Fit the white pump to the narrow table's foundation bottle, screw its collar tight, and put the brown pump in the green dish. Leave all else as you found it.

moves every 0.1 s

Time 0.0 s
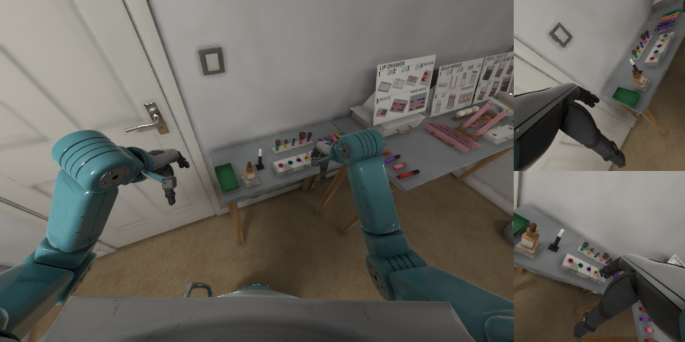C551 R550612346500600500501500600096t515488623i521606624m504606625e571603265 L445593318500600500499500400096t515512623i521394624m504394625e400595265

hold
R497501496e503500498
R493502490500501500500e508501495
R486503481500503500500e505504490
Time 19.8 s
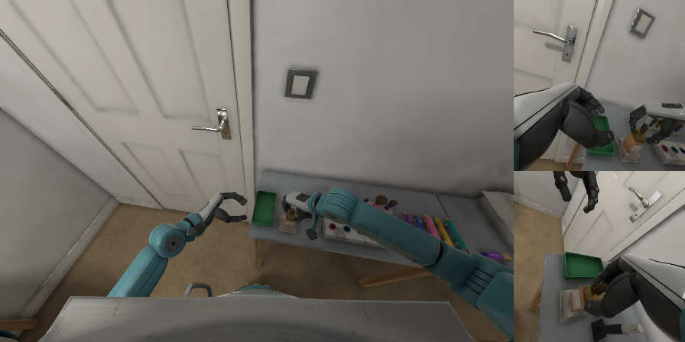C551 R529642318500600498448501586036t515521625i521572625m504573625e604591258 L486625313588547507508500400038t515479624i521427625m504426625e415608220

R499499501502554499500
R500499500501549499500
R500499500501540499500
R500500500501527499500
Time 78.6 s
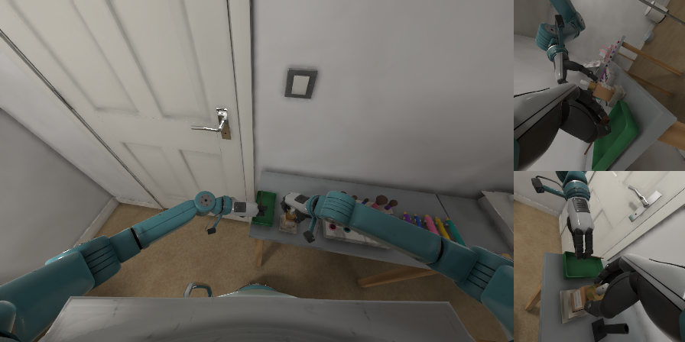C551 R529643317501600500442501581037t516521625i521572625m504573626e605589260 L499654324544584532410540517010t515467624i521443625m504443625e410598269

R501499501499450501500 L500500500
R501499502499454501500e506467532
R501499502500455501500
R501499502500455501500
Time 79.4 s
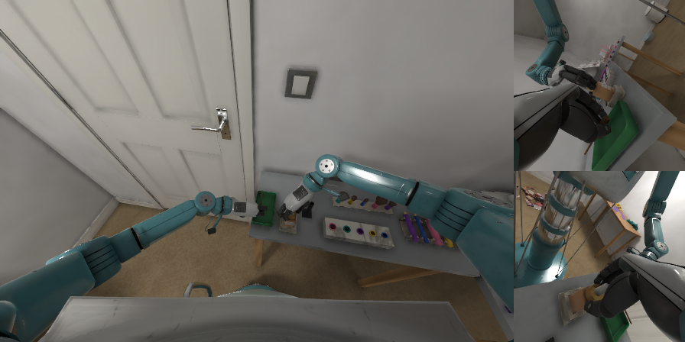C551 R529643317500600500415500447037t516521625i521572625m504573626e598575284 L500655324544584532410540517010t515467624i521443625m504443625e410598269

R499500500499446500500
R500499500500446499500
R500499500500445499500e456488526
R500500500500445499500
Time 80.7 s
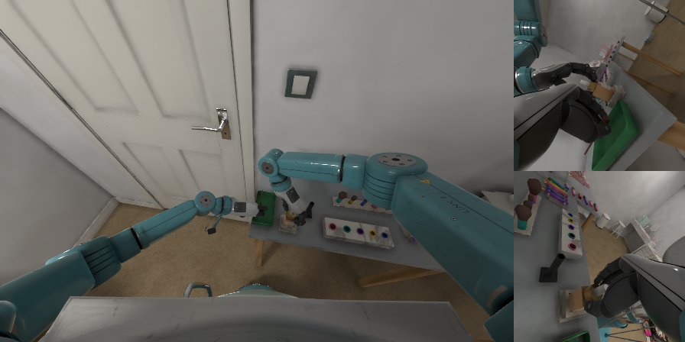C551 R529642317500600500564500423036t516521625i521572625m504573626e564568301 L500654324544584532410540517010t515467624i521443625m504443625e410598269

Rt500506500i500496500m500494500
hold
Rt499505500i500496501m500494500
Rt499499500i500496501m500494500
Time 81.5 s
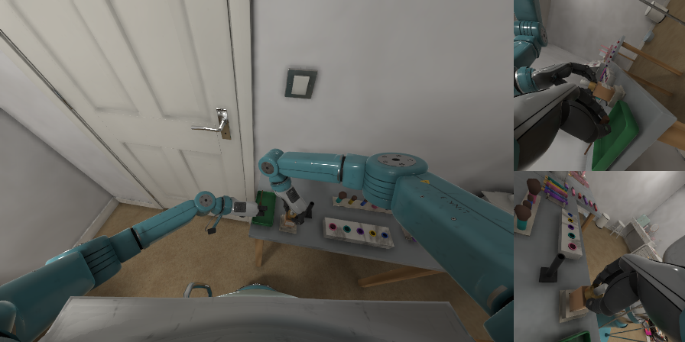C551 R529643317500600500563500423024t515527624i521567625m504565625e564568301 L500654324544584532410540517010t515467624i521443625m504443625e410598269

R500500500500510500500m500496498
R500500500500522500500i500491498
R501500500500536500500m500495499
R501501500500546500500e520504495
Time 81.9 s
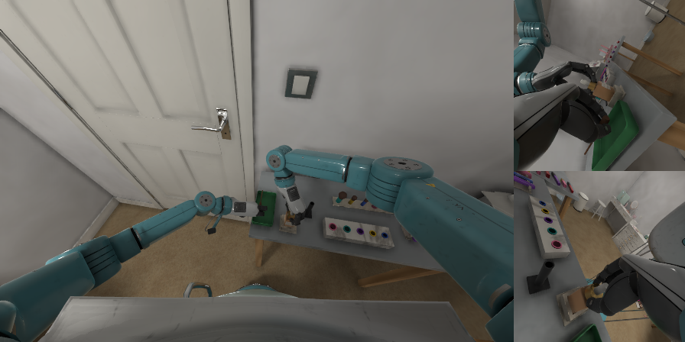C551 R529643317500600500529500404023t515528624i522567626m504565625e567570300 L500654324544584532410540517010t515467624i521443625m504443625e410598269

R500501500500551500500
R500501500500552500500
R500501500500552500500
R501501500500551500500
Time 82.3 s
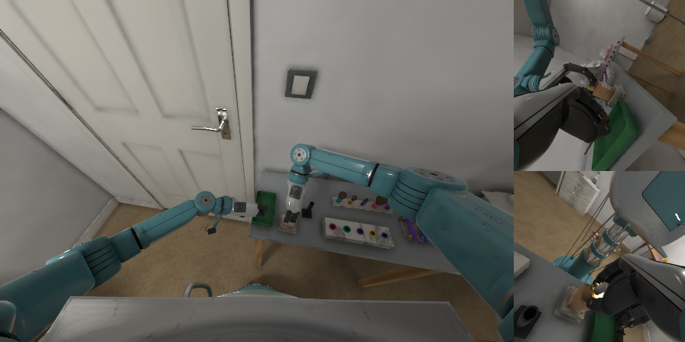C551 R529643318501600500456500410023t515528624i522567626m504564626e580572295 L500655324544584532410540517010t515467624i521443625m504443625e410598269

R501501499501551501500e545504477
R500501499501552501500
R500501499500552501500
R500501500500551501500
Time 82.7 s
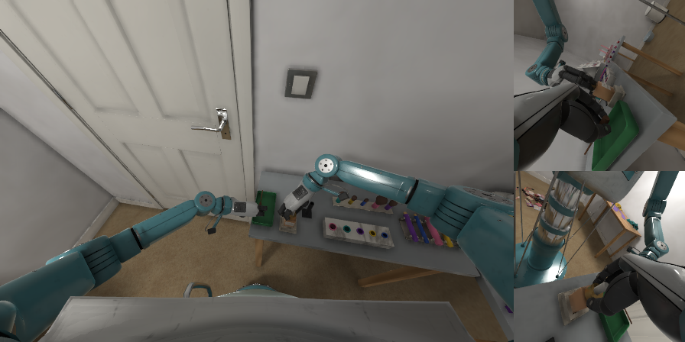C551 R529643318500600500406500465023t515528624i522567626m504564626e597574285 L500655324544584532410540517010t515467624i521443625m504443625e410598269

R500501500500550500500
R499501498500550500500e526503472
R498501498501549501500e517518464
R498500498501548501500e505535455
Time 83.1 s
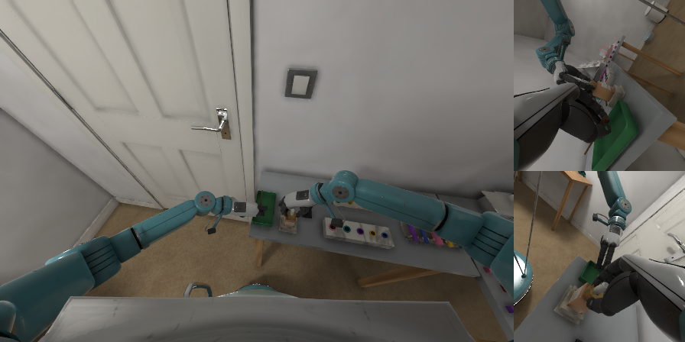C551 R529643318500600499406500535023t514528624i522567626m504564626e608577272 L500654324544584532410540517010t515467624i521443625m504443625e410598269

R500501499501543500500e496536459
R500501500501534500500
R500501500501528500500
R499501500501526500500
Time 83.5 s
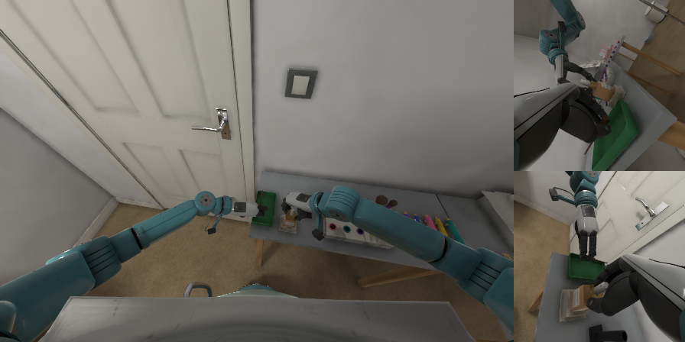C551 R529643318499600500434500575023t514528624i522567626m504564626e606589259 L500655324544584532410540517010t515467624i521443625m504443625e410598269

R499501499501526499500
R499500499500526499500
R499500500500526499500
R499501500501526499500
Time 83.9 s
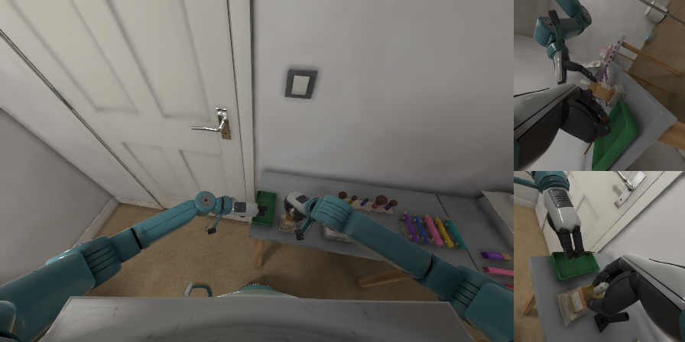C551 R529643318499600500466500594023t513528624i522567626m504564626e599596253 L500655324544584532410540517010t515467624i521443625m504443625e410598269

R499500499501526499500
R499500500500526499500t506513497m501496498
R499500500500526499500
R500500500500526499500
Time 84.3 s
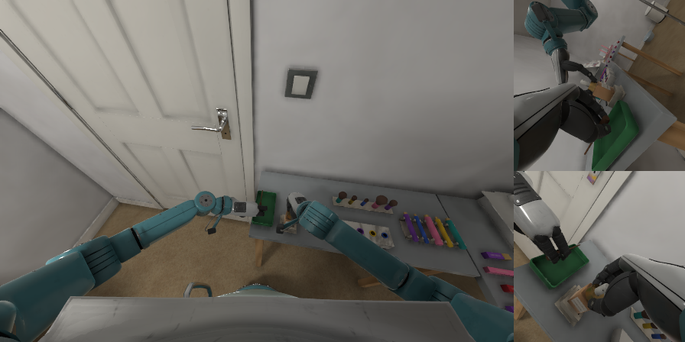C551 R529643317500600500503500600023t512528624i522566625m504566626e588604249 L500655324544584532410540517010t515467624i521443625m504443625e410598269

R500500500500518500500
R501500500500508500500t508513497i498493498m500493498
hold
R501500500500501499500
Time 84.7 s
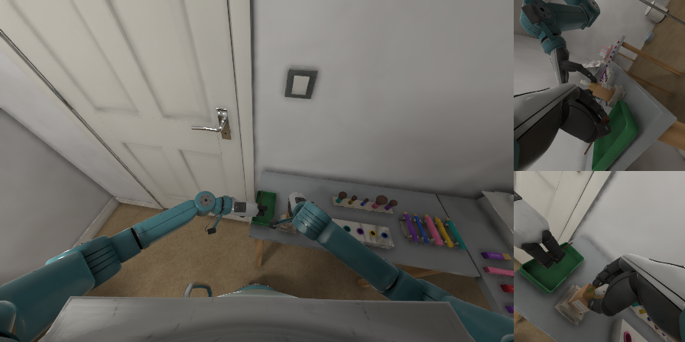C551 R529643318499600500515500599023t512528624i522565625m504566626e583606248 L500655324544584532410540517010t515467624i521443625m504443625e410598269

Rt509514497
Rt509512497m500494498
R501500500500501500500t504506499i499497499m500497499 L501500500500500502500
R501501500500502500500t499500500i500501500m500501500 L503500500500499505500
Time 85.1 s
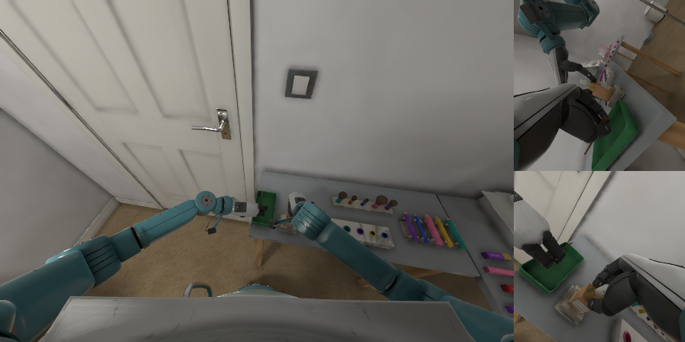C551 R529643318500600500515500599024t512527624i522566625m504567626e583606248 L500655324542585532409539517010t515467624i521443625m504443625e410598269

Rt500499500m500501500 L504500500501499507500
R501500500500502500500t500498500i500502500m500502500 L504500500502500508500
R500500500500503500500t501498500i500502500m500502500 L505501499502500510500
Rt501496500i500504500m500504500 L505501499502500510500
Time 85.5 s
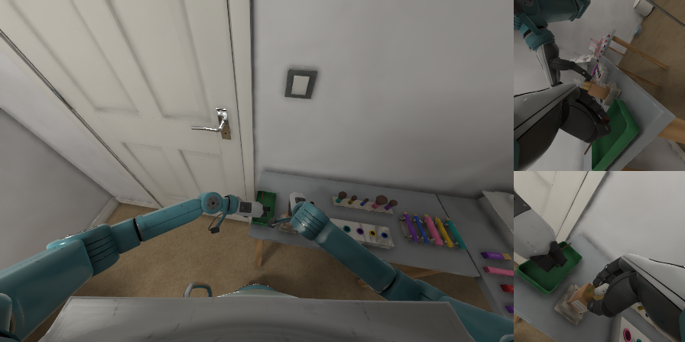C551 R529643318500600500519500598029t512525624i522569626m504569626e582607248 L501655324530589535405526517010t515467624i521443625m504443625e409594274

R499495500t502492500i500509500m500509500 L506500499502500510500
R500488500500501500500t502493500i499507500m500507499 L506501499501500510500
R500479500t502496500 L506500499501500510500
R500473500e500497510 L504501499501499510500
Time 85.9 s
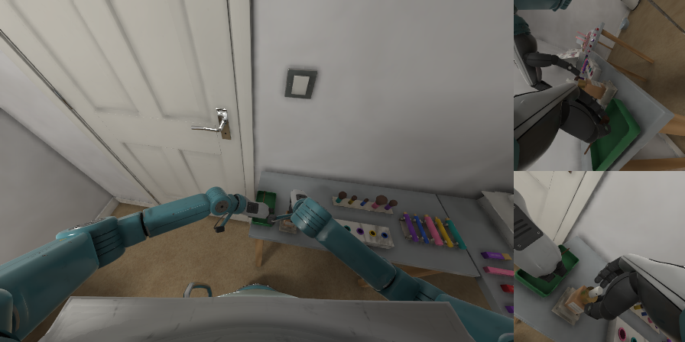C551 R529637318500600500520500598044t514518624i521576626m504576625e581607249 L503656324517591536402512517010t515467624i521443625m504443625e412593278

R506472500500498500500e507495510 L505502499502499510500
R515475500500496500500 L505504500502500509500
R529479500500493500500 L504508500501500506500
R540482500500490500500 L501513500501500503500
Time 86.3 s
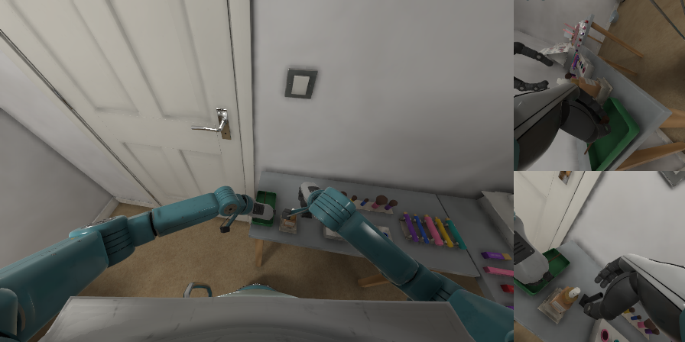C551 R538627317500600501512499599044t514518624i521576626m504577625e588603251 L504658324507592538401501517010t515467624i521443625m504443625e417594279

R546485499499488500500 L500516499
R548485499499488500500 L500515500500500501500
R544486500500489500500t501500500 L500510500
R538487500500491500500e541465486
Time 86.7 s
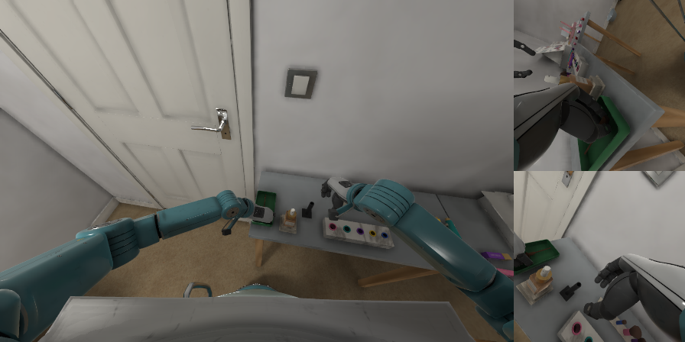C551 R556621317500600500496500600044t515518624i521576626m504577625e608591245 L504663324506592539401500517009t515467624i521443625m504443625e419595279

R529490500500493500500
R520493500500495500500
R511497500
hold
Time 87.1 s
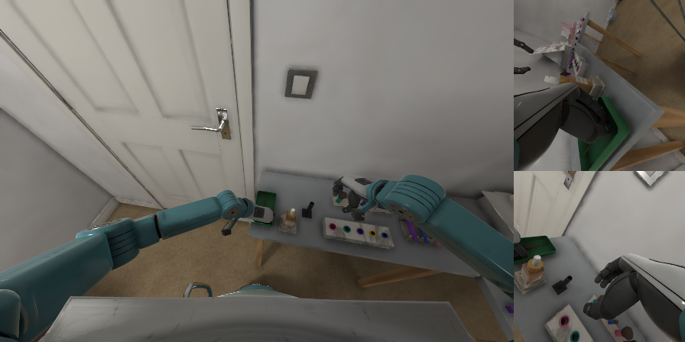C551 R564618317500600500490500599044t515518624i521576626m504577625e618582241 L504663324506592539401500517009t515467624i521443625m504443625e419595279

hold
Lt499491497m500503499
L500500500t500496499i500502500m500501500
Lt500501500i500499500m500499500
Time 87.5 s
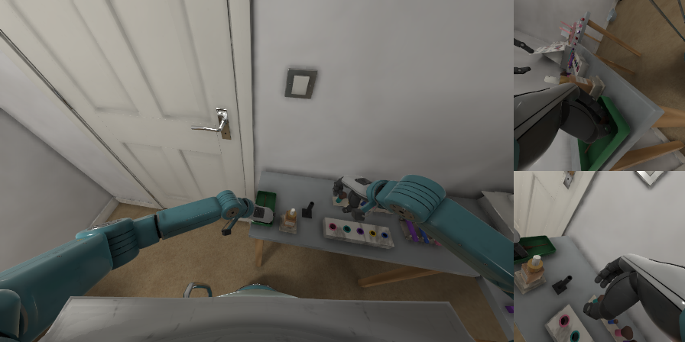C551 R564618317500600500490500599044t515518624i521576626m504577625e618582241 L504663324506592539401500517010t515468624i521443625m504442626e419595278

L500498500
L500492499t500501500i500498500m500498500
L500485498t500502500i500498500m500498500
L499479497t500504500i500496500m500496500
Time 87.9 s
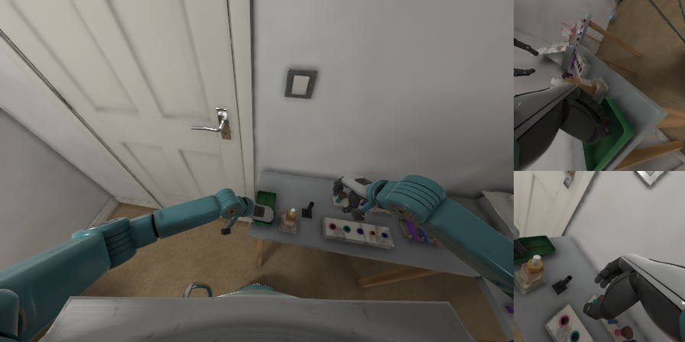C551 R564618317500600500490500599044t515518624i521576626m504577625e618582241 L504659323506592539401500517015t515470624i521440625m504440626e418595279

L499475496t500507500i500491500m500491500
L497468494t500504500
L492462489
L482463479i500498500
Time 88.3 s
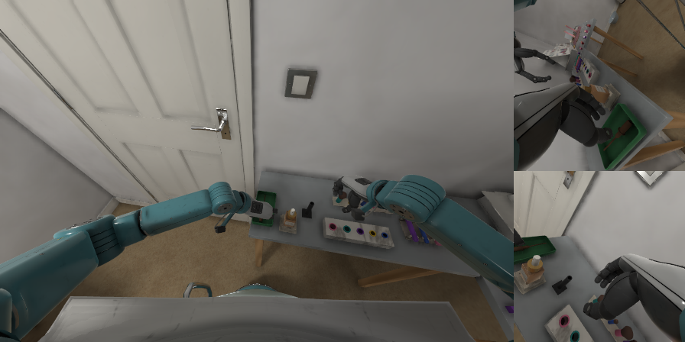C551 R564618317500600500490500599044t515518624i521576626m504577625e618582241 L501645319506592539401500517028t515475624i521432625m504432626e412592279

L474467471
L472472469
L475476472
L482483479
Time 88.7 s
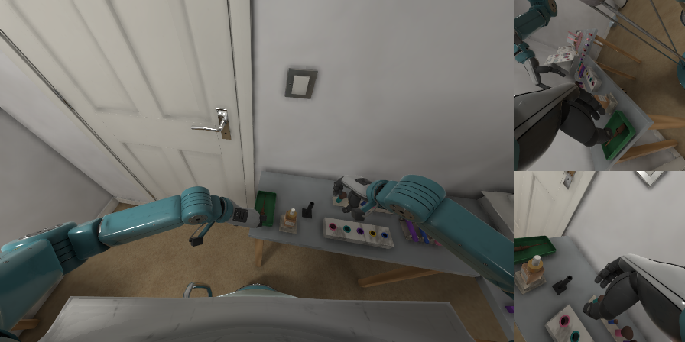C551 R564618317500600500490500599044t515518624i521576626m504577625e618582241 L491633307506592539401500517028t515475624i521432625m504431626e398588273

L488489487
L494495493
hold
hold
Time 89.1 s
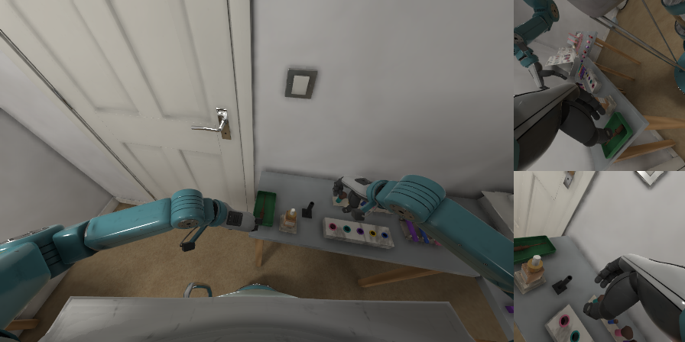C551 R564618317500600500490500599044t515518624i521576626m504577625e618582241 L488631305506592539401500517028t515475624i521432625m504431626e394587271

hold
hold
hold
hold
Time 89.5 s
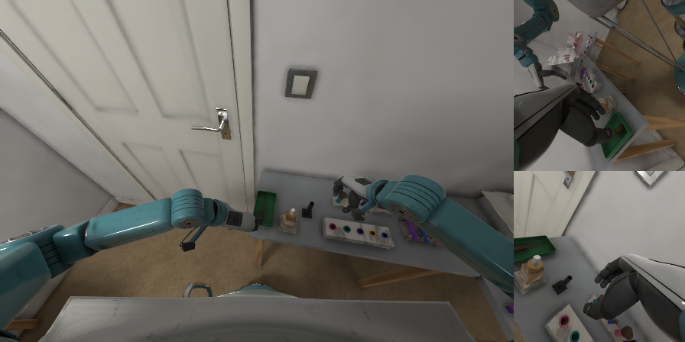C551 R564618317500600500490500599044t515518624i521576626m504577625e618582241 L488631305506592539401500517028t515475624i521432625m504431626e394587271

hold
hold
hold
hold
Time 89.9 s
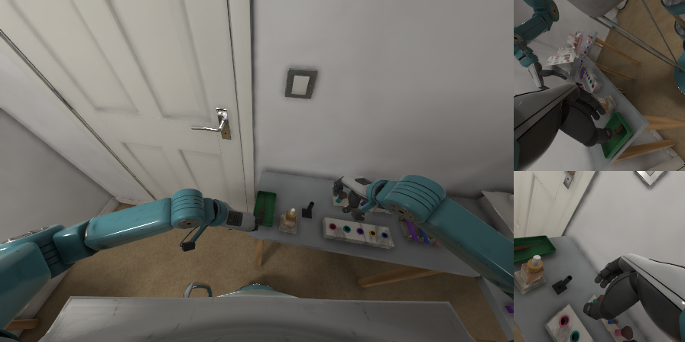C551 R564618317500600500490500599044t515518624i521576626m504577625e618582241 L488631305506592539401500517028t515475624i521432625m504431626e394587271

done
